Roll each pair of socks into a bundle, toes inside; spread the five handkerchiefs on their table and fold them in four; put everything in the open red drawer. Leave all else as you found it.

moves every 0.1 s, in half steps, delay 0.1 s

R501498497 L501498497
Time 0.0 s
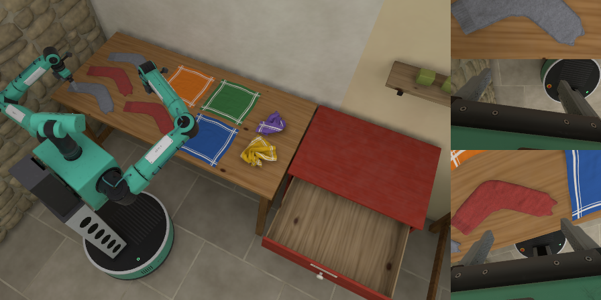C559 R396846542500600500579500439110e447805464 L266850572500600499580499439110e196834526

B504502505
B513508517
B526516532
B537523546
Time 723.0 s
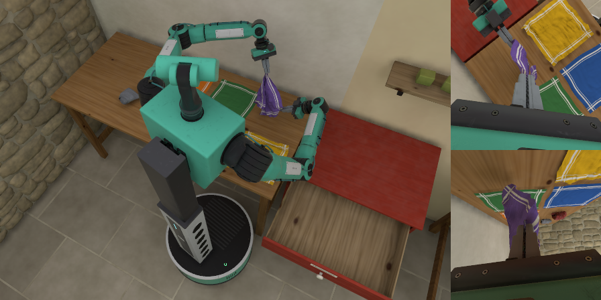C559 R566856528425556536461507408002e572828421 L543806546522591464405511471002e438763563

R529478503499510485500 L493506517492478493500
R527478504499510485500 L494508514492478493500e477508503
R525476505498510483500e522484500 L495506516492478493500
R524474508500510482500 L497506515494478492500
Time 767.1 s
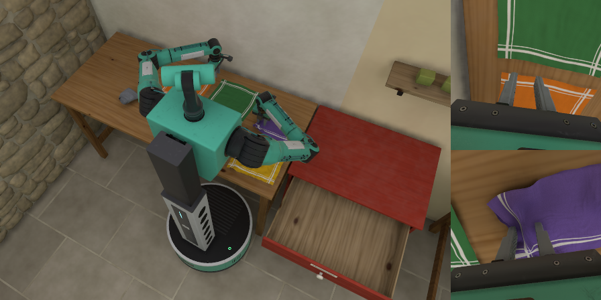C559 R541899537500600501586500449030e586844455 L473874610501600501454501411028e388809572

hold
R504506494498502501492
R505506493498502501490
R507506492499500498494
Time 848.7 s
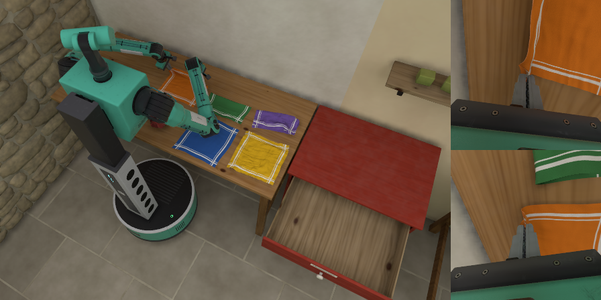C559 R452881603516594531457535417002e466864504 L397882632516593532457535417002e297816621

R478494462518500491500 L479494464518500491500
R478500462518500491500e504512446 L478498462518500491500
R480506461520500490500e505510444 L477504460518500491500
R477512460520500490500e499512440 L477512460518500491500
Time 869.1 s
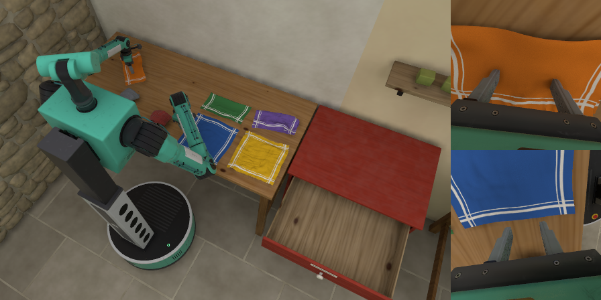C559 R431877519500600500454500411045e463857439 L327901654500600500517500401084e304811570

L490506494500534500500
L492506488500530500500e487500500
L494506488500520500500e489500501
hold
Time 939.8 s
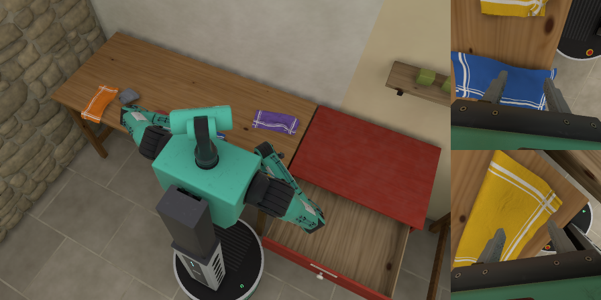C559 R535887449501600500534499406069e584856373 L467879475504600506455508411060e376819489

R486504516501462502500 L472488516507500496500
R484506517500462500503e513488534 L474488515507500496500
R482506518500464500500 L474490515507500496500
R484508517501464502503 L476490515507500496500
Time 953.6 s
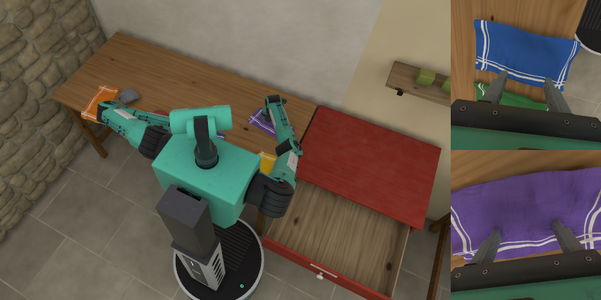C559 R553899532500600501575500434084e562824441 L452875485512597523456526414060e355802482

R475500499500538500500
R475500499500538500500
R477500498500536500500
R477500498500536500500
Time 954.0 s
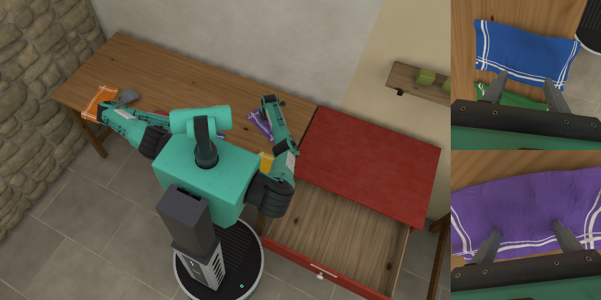C559 R548899533500600501556500417084e558825441 L452875485512597523456526414060e355802482

R475500499500538500500 L502498499502500499500
R475500499500538500500 L502498499505498497500
R473500500500536500500 L500498500505498497500
R471500501500536500500 L501498502505500497500
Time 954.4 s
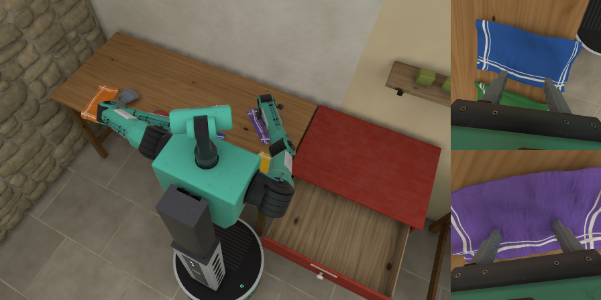C559 R542899534500600501528500404084e554825442 L452875485513596525456528414060e355803482

R471500501500538500500 L501498502505500497500
R471500501500538500500 L501498502507500496500
R473500500500536500500 L499498503507500496500
R472500498500536500500 L500498504505500497500
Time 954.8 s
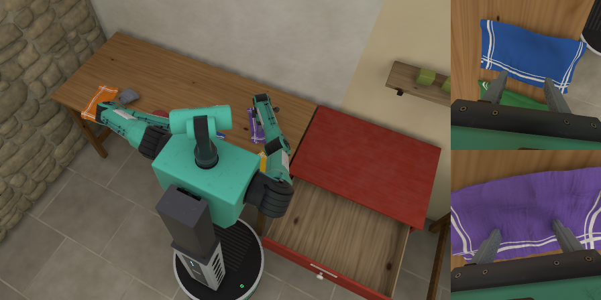C559 R536899535501600500500500400084e549824444 L452875486515595529457533416060e354802481

R474500498500538500500 L498498505505500497500
R477500494500534500500 L498498505505500497500
R486500494500520500500
hold
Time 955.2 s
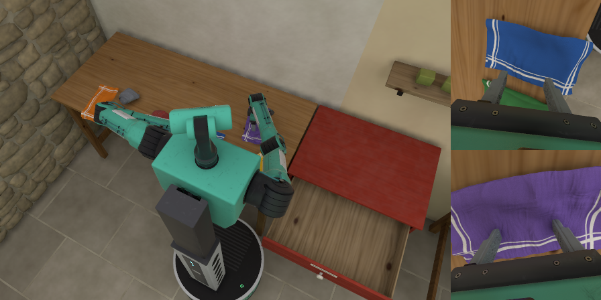C559 R531899535501600500474500404084e545824444 L452875488517593533458537417060e353801480

hold
hold
L501498497
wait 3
R494500492500516500500e499496503 L500496500504500498500
R486500487500530500500 L500496504505500497500
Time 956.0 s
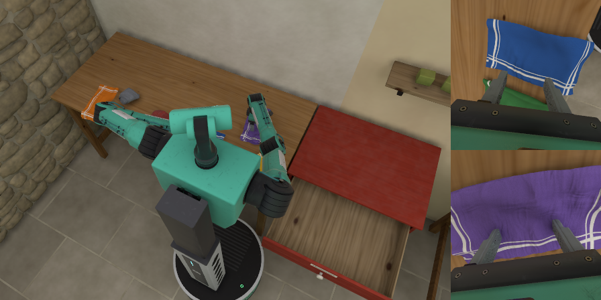C559 R530899535501600500471500404084e545824444 L452875488517593533458537417060e353801480

R482500478500522500500 L499498507505500497500
R480500470500510500500 L497498508505500497500
R476500463 L497498508507500496500
R473500456 L497496508507500496500
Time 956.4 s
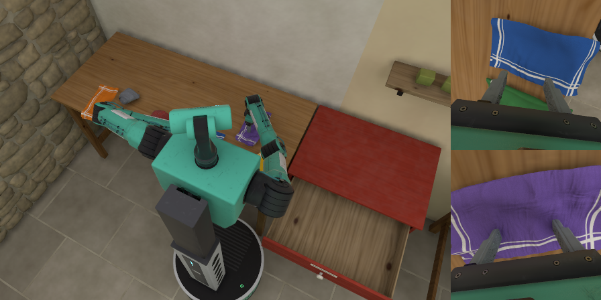C559 R526899531501600500457501410084e546829441 L451874490519591536459541419060e352800479

R471500447500502500500 L497496508505500497500
R471500443 L498498510505500497500
R473500442498502501500 L497498511505500497500
R471500443e511532465 L497498511505500497500
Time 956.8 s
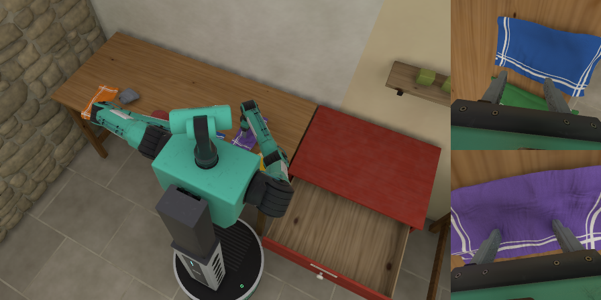C559 R521899523501600500455501411084e549838432 L451874492521589540460545420060e350799478

R470498441e511530465 L497498513507500496500
R471498439500500500500e508530462 L496498513508500498500
R469498435 L495496512506500499500
R467500431 L497496511505500497500
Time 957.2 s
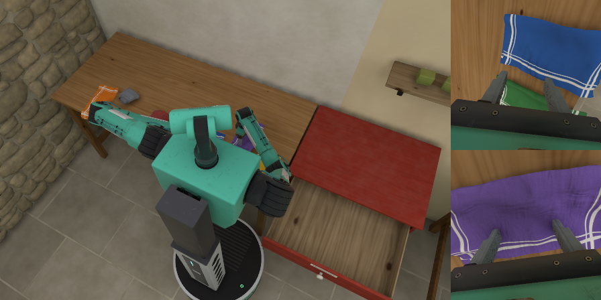C559 R513899509501600500454500411084e552846424 L449874495523587544461550423060e349797477

R466498430 L496496513505500497500
R464498429 L496498513507500496500
R465500428e500526460 L496498513507500496500
R465498428e501522462 L494498514505500497500
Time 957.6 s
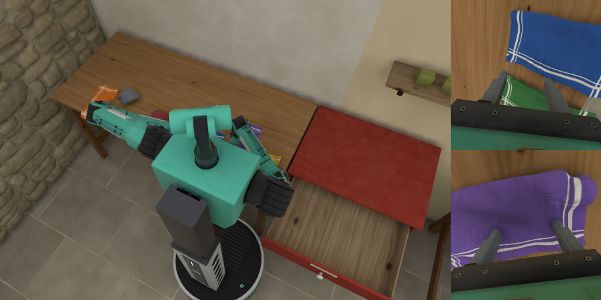C559 R506899494501600500454501411084e551853413 L448874498525584548462554425060e348795476

R468498433e497520463 L495496516505500497500
R470498441 L497496515505500497500
R474500450 L496498513505500497500
R480500456 L494498514507500496500
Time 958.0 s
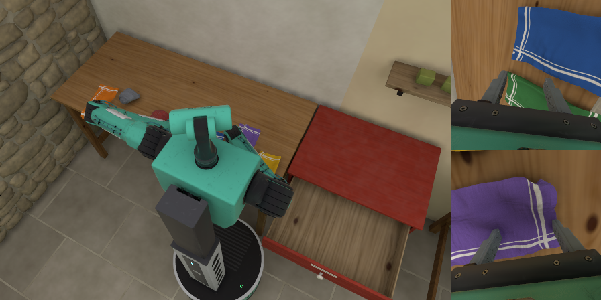C559 R499899480501600500454501411084e551858404 L447873502527581551463558428060e347793476

R486498469 L495496516507500496500
R492498480 L495496516505500497500
R497498490 L496498518505500497500
L495498516505500497500
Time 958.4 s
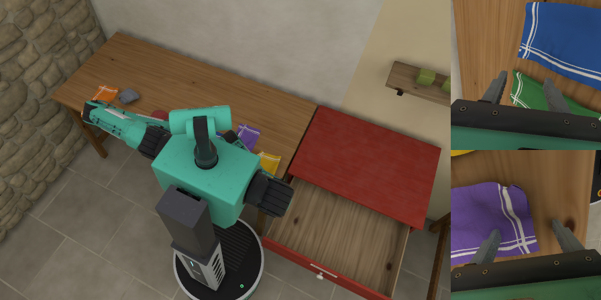C559 R495899473501600500455500411084e550860400 L445873506529578555464562430060e345792475

hold
hold
L501498497
hold
hold
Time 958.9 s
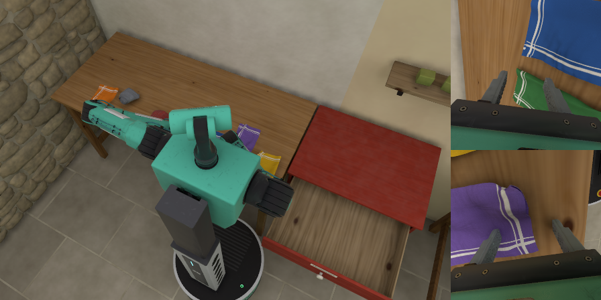C559 R495899473501600500455500411084e550860400 L445873509530577557465564432060e345791474

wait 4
R502500499
R500502496
R494502485
R488500472
R485500467e500506487
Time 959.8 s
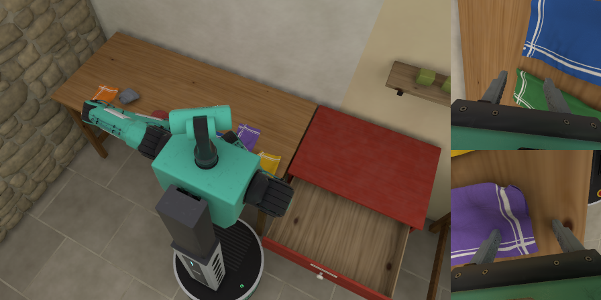C559 R495899472501600500455500411084e550861399 L445873509530577557465564432060e345791474

R485500467
R487500466
R487500466
R485500467
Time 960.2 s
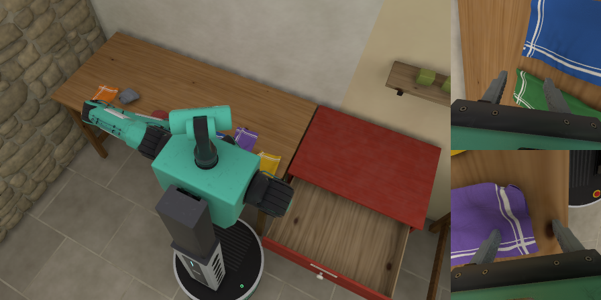C559 R491900466501600500455501411084e550862395 L445873509530577557465564432060e345791474

R485500467
R485500467
R486498469e498504487
R492498480
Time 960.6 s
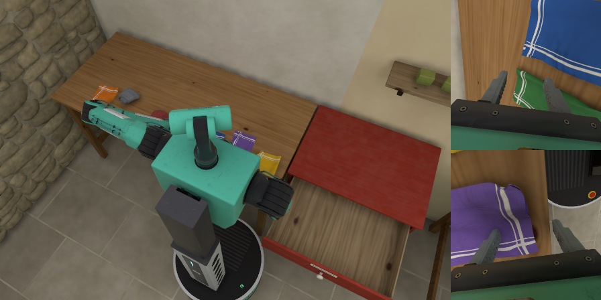C559 R488900459501600500455501411084e548864390 L445873509530577557465564432060e345791474

hold
hold
hold
R493500490
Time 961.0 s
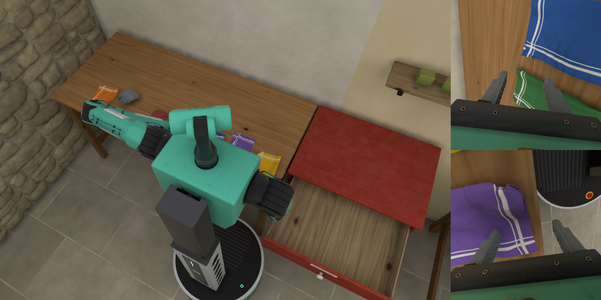C559 R487900457501600500455500411084e549864389 L445873509530577557465564432060e345791474

R486500482
R482498478
R482498478
R483500480
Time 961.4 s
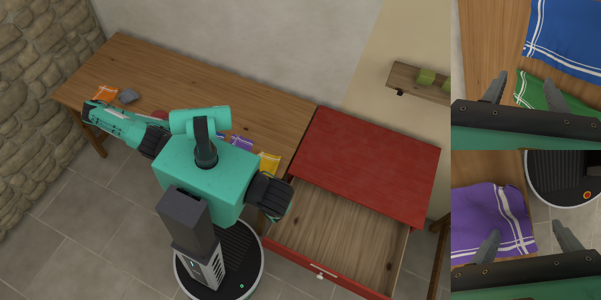C559 R484899453501600500455500411084e547865388 L445873509530577557465564432060e345791474

R484500481
R481498480
R484498481e482504487
R489498488e486504489
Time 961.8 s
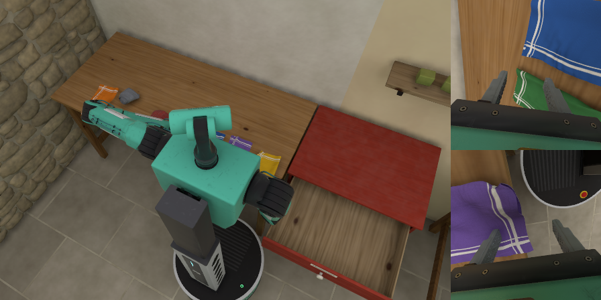C559 R480900450501600500455500411084e544866386 L445873509530577557465564432060e345791474

hold
hold
hold
R504478498e486502494
R504454495e471504488
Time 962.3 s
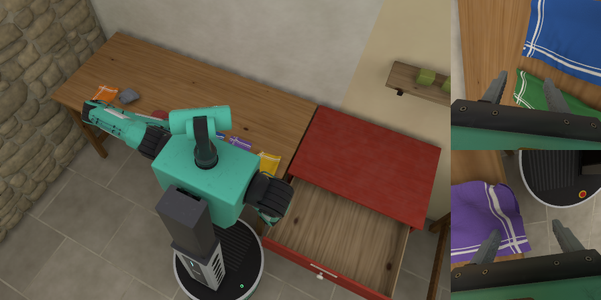C559 R479900449501600500455500411084e543866384 L445873509530577557465564432060e345791474

R504444495
R504450495
R505470497
R504490498
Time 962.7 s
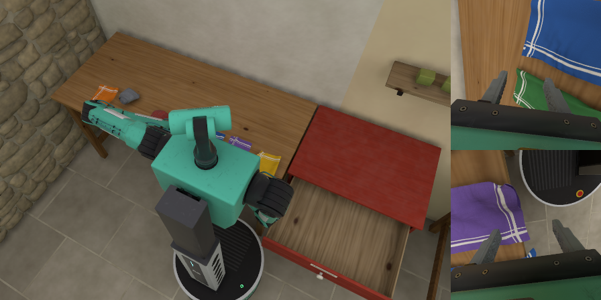C559 R480889448500600500455500411084e538866383 L445873509530577557465564432060e345791474

hold
hold
R505510504
R510522511
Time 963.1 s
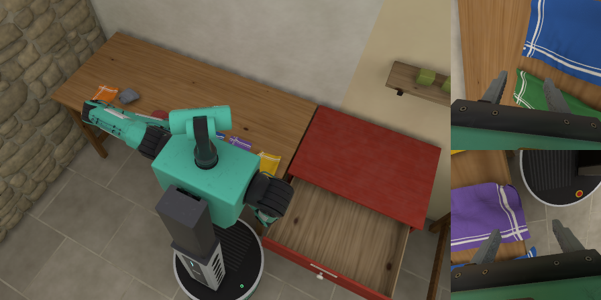C559 R480888448501600500455500411084e538866384 L445873509530577557465564432060e345791474

R514528513
R513528512
R513526512
R513526512
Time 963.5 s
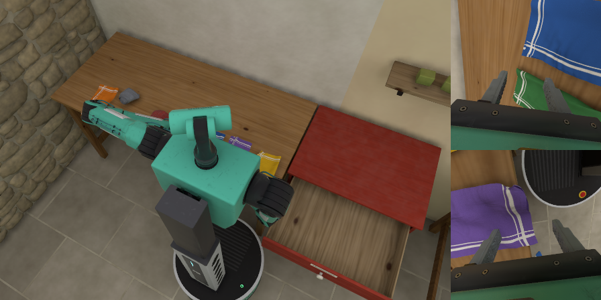C559 R482894451501600500455500411084e540866384 L445873509530577557465564432060e345791474

R508520507
R503512501
R499510498e506500504
R500510496
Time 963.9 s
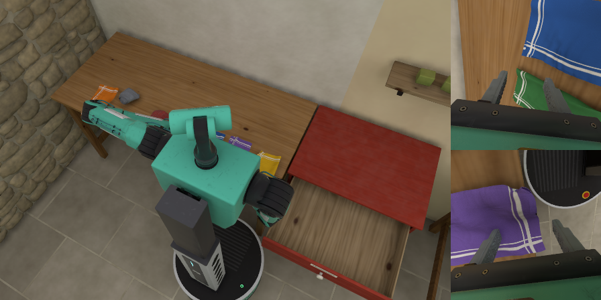C559 R484898453501600500455500411084e541866383 L445873509530577557465564432060e345791474

hold
hold
R497500495
R495500489
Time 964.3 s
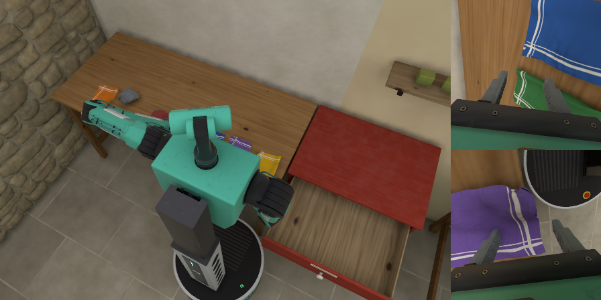C559 R484900453501600500455500411084e542866383 L445873509530577557465564432060e345791474

R494500488
R494500488
R493500486
R494500488
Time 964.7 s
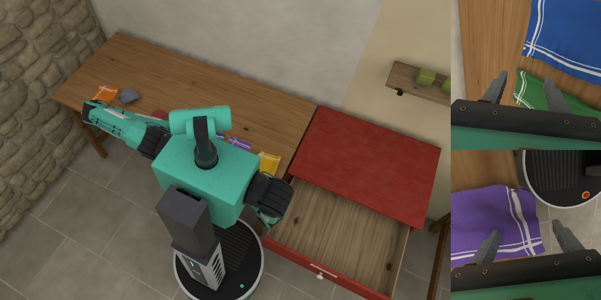C559 R483900452501600500455501411084e541867382 L445873509530577557465564432060e345791474

hold
R500496496
R500476496
R503456496
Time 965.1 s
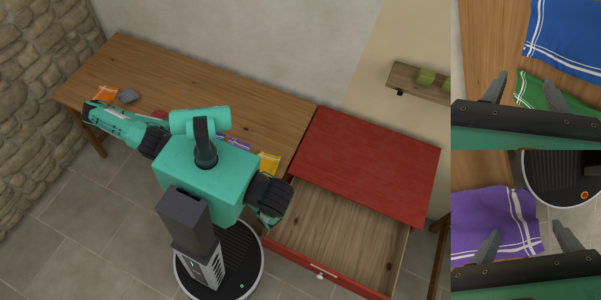C559 R482899450501600500455501411084e541867381 L445873509530577557465564432060e345791474

R504446498e496496518
R504448498e497494520
R501468497
R501490497
